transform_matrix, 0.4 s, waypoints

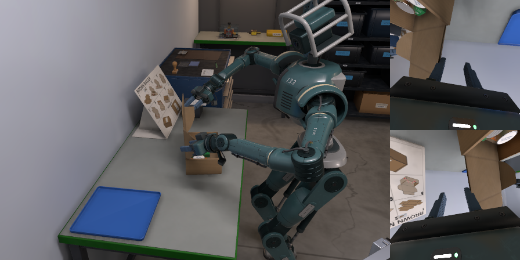R 531 -187 184, 68 59 -43, -65 76 0, 44. L 533 175 182, 68 -60 -43, 66 75 -1, 44. Base. Camera 502 1295 863, 0 -88 -48, -100 1 -1
right matrix: -0.322 -0.654 0.685 0.531 -0.277 0.757 0.592 -0.187 -0.905 0.001 -0.425 0.184; gripper: 0.044
left matrix: -0.324 0.661 0.676 0.533 0.279 0.750 -0.600 0.175 -0.904 -0.006 -0.428 0.182; gripper: 0.044
base: 0.000 0.000 0.000

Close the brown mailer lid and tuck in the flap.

right matrix: -0.287 -0.740 0.609 0.523 -0.316 0.673 0.669 -0.171 -0.905 0.000 -0.426 0.184; gripper: 0.045
left matrix: -0.298 0.741 0.602 0.525 0.313 0.672 -0.672 0.162 -0.902 -0.012 -0.432 0.181; gripper: 0.045
